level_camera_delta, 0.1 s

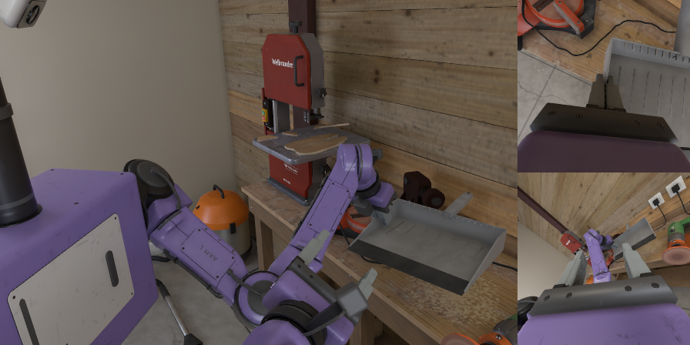R 86 320 480, 52 -5 85, 72 56 -41, 66. L 259 491 906, 42 83 38, 70 -3 -72, 7. Camera 714, -3 37 93, 100 7 0

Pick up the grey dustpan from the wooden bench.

R518531529512503518497 L479487469497495500493
